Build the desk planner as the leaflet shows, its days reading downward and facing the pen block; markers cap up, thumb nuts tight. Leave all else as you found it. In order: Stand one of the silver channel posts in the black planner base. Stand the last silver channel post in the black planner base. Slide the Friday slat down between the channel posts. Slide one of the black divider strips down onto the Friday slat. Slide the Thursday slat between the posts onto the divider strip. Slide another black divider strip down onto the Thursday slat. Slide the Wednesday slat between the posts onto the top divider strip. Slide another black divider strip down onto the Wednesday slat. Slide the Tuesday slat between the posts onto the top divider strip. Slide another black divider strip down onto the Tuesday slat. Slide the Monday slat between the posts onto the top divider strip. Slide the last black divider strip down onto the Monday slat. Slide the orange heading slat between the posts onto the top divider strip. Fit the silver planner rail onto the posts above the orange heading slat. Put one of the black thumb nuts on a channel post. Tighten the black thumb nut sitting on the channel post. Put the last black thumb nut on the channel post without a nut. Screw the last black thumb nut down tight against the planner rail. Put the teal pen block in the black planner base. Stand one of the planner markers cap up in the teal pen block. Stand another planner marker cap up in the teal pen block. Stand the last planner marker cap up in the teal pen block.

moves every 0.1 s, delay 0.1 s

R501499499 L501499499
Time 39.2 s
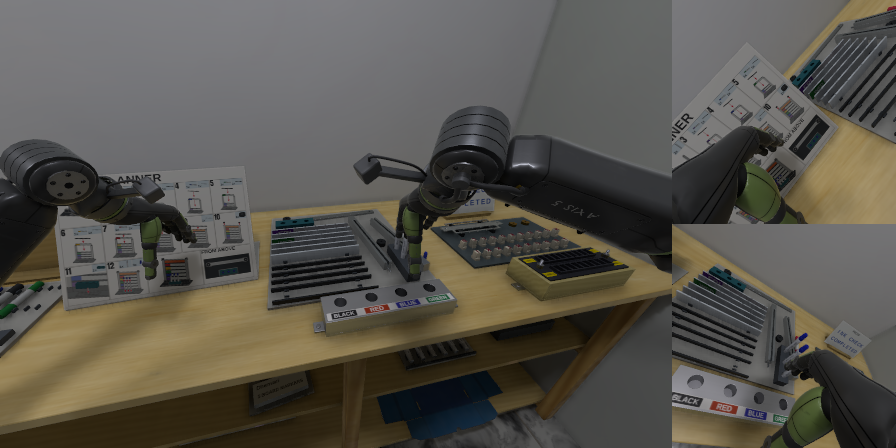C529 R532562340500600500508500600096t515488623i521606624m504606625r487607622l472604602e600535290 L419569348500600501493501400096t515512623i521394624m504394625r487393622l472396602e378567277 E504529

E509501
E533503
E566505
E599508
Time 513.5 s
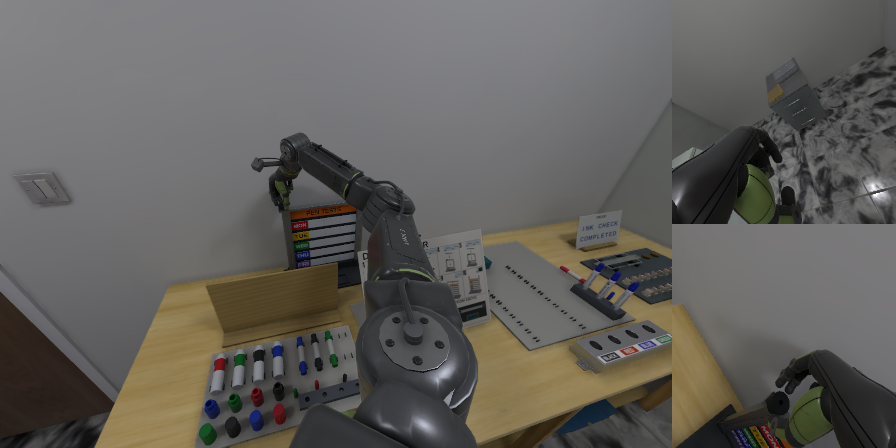C531 R457588426503600501432501573034t515522624i524571626m506571625r490540566l478539559e526558359 L329580148503600502590497543019t517477606i517429608m506456574r490460566l479461560e417551124 E434531

R500499499500473501500
R500498499500484501500
R501498499
hold
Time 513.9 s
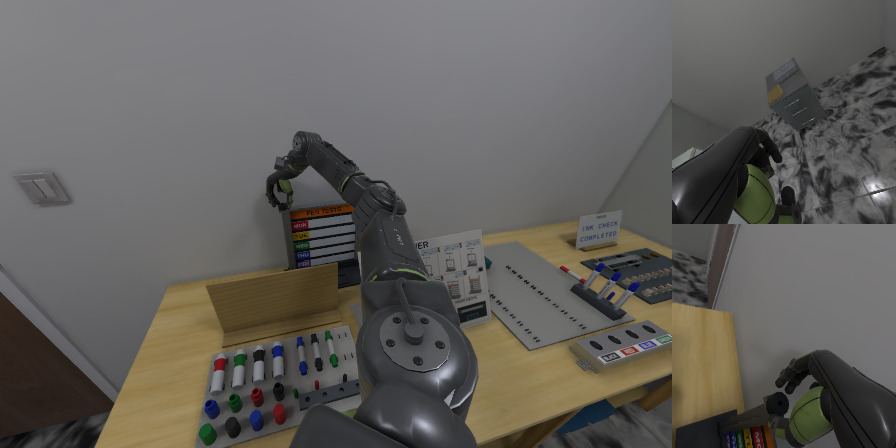C531 R456588426501600500411501545034t515522624i524571626m506571625r490540566l478539560e522558359 L329580148503600502590497543019t517477606i517429608m506456574r490460566l479461560e418551124 E434531

hold
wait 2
Rt500505500i499494500m501496501
hold
Rt500505500i500494500m500496500
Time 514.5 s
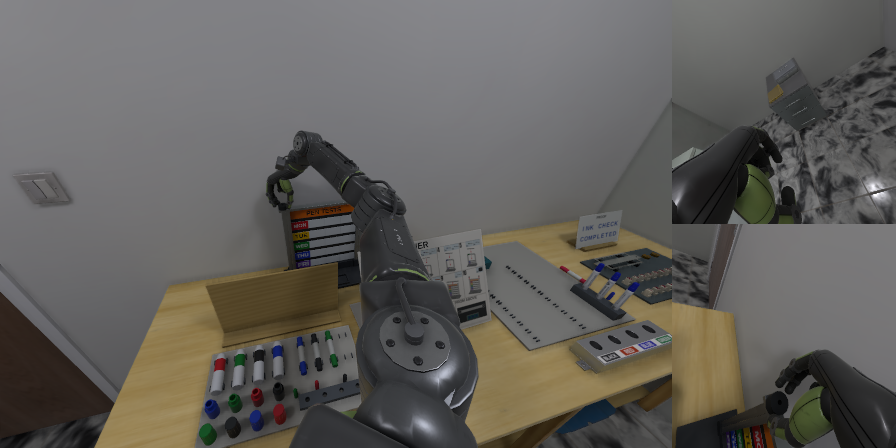C531 R457588426501600500411501545032t515523624i524570626m506570625r490540566l478539560e522558359 L329580148502600502590497543019t517477606i517429608m506456574r490460566l479461560e418551124 E434531

Rt501500500i500499500
Rt501511497i499494498m500495498r500500499l501500499
Rt502518495i499491497m500492497r500500497l501500497
R501499499500502500500t501513497i499493498m500495498
R501499499500509500500t501515496i499492498m500494498r500500497l501500497e507498500
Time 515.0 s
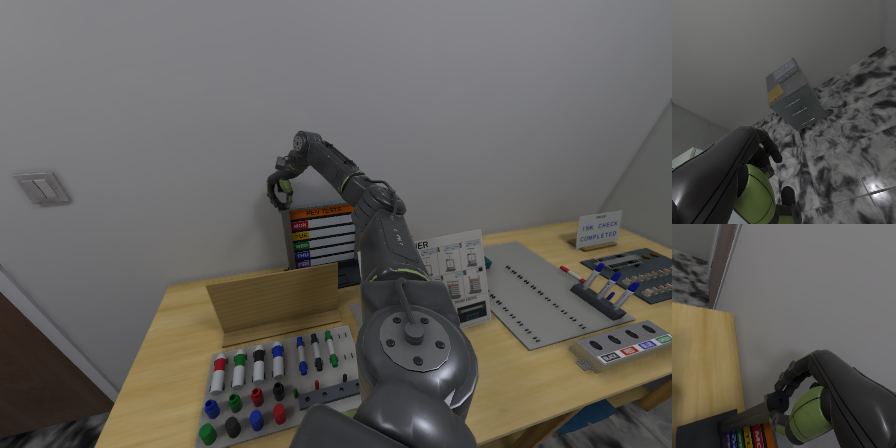C531 R457588426501600500411501545023t515527624i524565625m506565625r490540565l479539558e522558359 L329580148503600502590497543019t517477606i517429608m506456574r490460566l479461560e418551124 E434531

R501499499501518500500t502518494i498491497m499492497r500500497l501500498 Le499503501
R500499499501530500500t503520494i498490497r500500497l500500498
R500499499500540500500t504521494i498489497m499490497r500500497l500500498
R500499499500548500500t504523493i499487496m500489496r500500497l500500498e496497501
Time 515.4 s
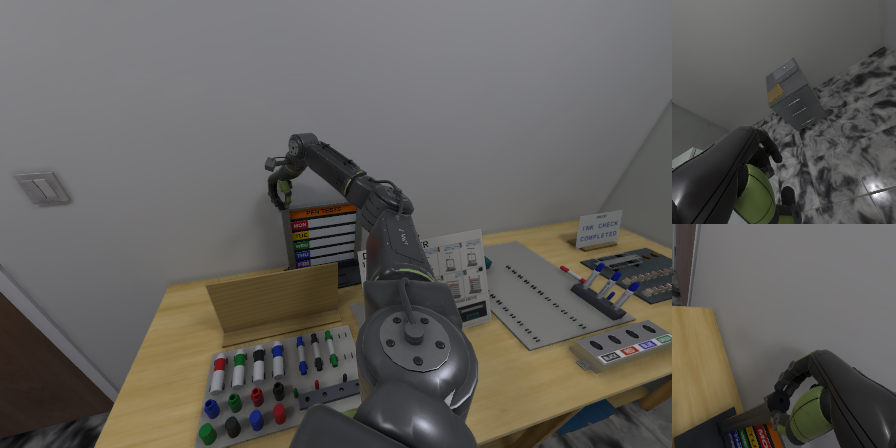C531 R457588426502600501426501567022t514528624i523564625m506565625r490540561l479539555e526558359 L329580148503600502590497543019t517477606i517429608m506456574r490460566l479461560e417551124 E434531

R500499499500551500500t505526491i498486495m500488495l500501498
R500499500500553501500t505528490i498485495m500487495r500501498l500501498
R500499500501554501500t505527491i498486496m500488495
R500499499501552500500t505526491i498487496l500501499
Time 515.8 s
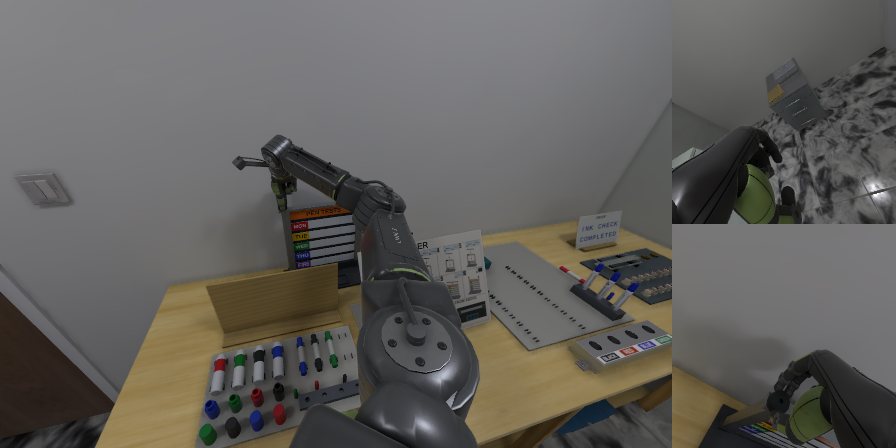C531 R457588426501600500492500600021t514528624i524564625m506564625r490540558l479540553e520558359 L329581148502600502590497543019t517477606i517429608m506456574r490460566l479461560e417551124 E434531

R500499499500549500500t504524492i498488496m500489496r499501499l500501499e445491494 Le501500500
R500499499500538500500t504520494i498490497m499491497
R501499499500525499500t504518495i498491497m499492497r500501499l500501499
R502500498499513500500t505514497i498493498m500494498r500501499
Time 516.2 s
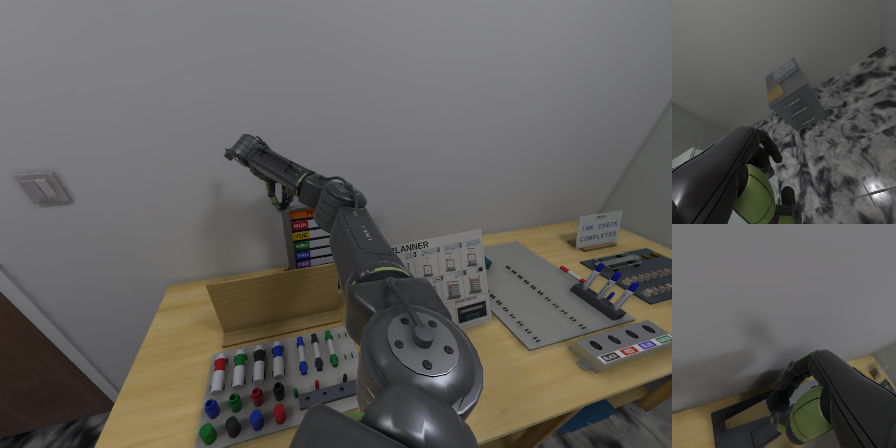C531 R457588426501600501557498582021t513528624i524564625m506565625r490541557l478541551e501555357 L329581148503600502590497543019t517477606i517429608m506456574r490460566l479461560e418551124 E434531

Rt505513497
Rt504509498i499495499m500496499r500502499
Rt504511497m500496498
Rt503512497i499493498m500495498
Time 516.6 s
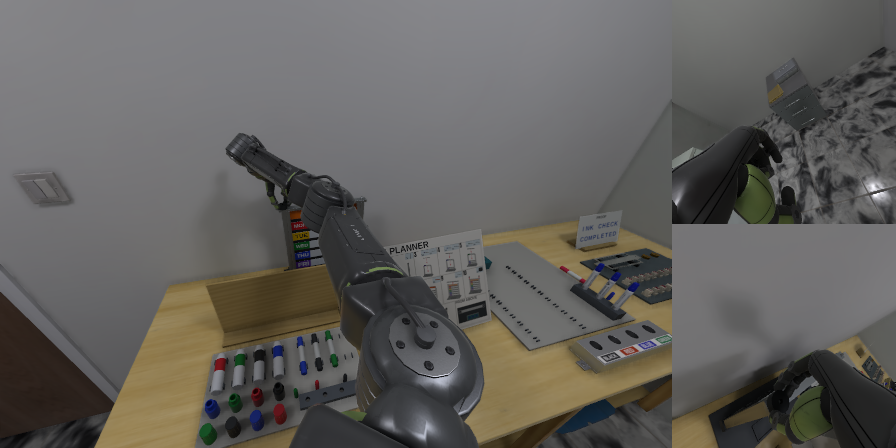C531 R457588426501600501566499575022t514527624i524564626m506565625r490542556l478542551e496554356 L330580148502600502590497543019t517477606i517429608m506456574r490460566l479461560e418551124 E434531

Rt503515496i498492497m500493497
Rt502508498i499495499m500496499
Rt500501500i500499500m500499500
R501499500t500498500i500502500m500502500
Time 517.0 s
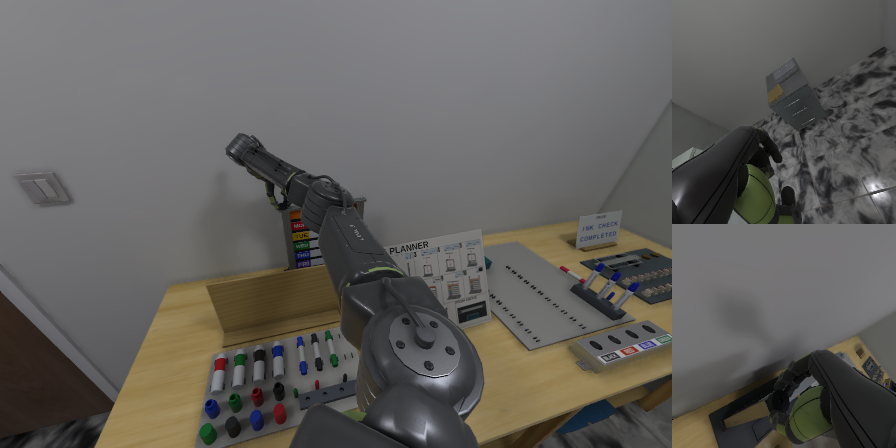C531 R457588426502600500566499575023t514527624i524565626m506565625r490543556l478542551e496554356 L329580148503600502590497543019t517477606i517429608m506456574r490460566l479461560e418551124 E434531

Rt500496500i500504500m500504500
Rt501495500i500508500m500506500r500499502l500499501
Rt501497500i500506500m500506500r500498505l500498504
R501499499i500503500r500499504l501497504
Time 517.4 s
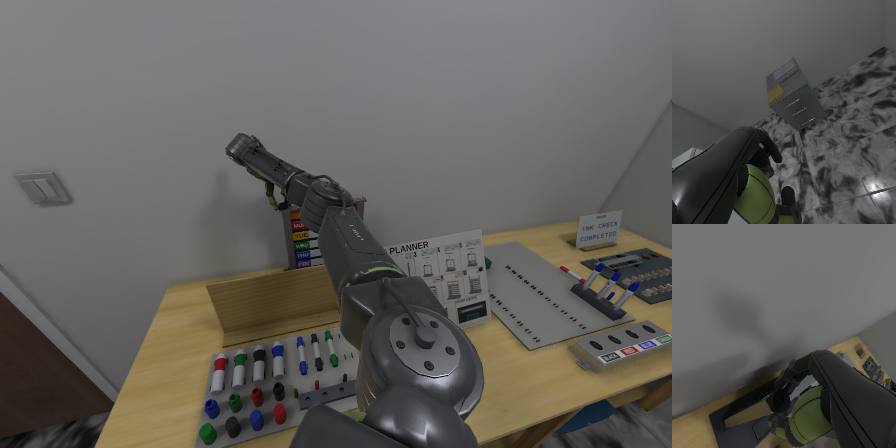C531 R457588426502600500566499575033t515523624i524571626m506571625r490543557l478541551e496554356 L329580148503600502590497543019t517477606i517429608m506456574r490460566l479461560e418551124 E434531

Rm500501500r500498506l501499505
R502499499500497500500i500499500m500499500r500499505
R502499499500490500500r500499505l500500502
R501499499500479500500m500499500r500500502l500500502
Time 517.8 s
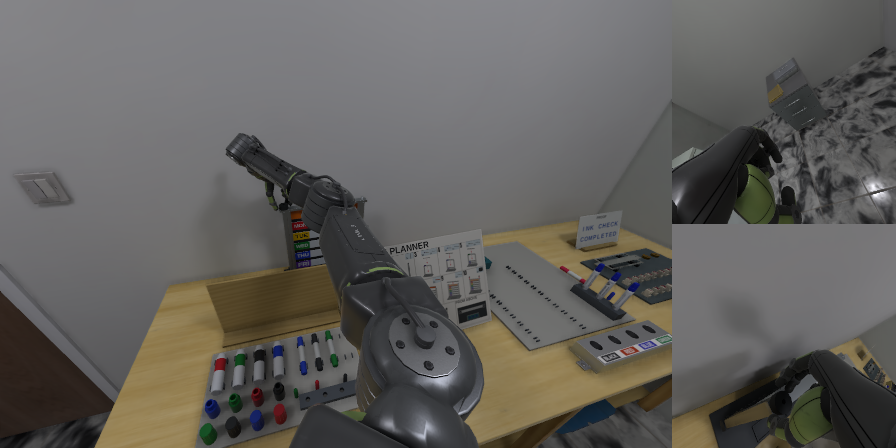C531 R457588426502600500563499578035t515522624i524572626m506572625r490541564l479540557e497555356 L330580148503600502590497543019t517477606i517429608m506456574r490460566l479461560e418551124 E434531

R502499499500466500500r500500502
R502499499500456500500l500500502
R502498499499452500500
R501498499499451500500
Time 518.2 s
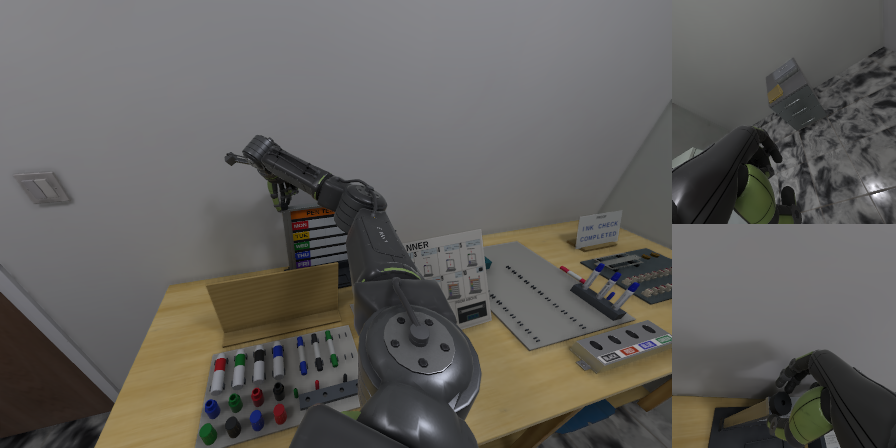C531 R457588426502600501514499599035t515522624i524571626m506572625r490540566l478539559e513558359 L330580148503600502590497543019t517477606i517429608m506456574r490460566l479461560e418551124 E434531

R500498499499450501500
R500498499499450501500e523498499
R501498500500452501500
R501498500500459501500
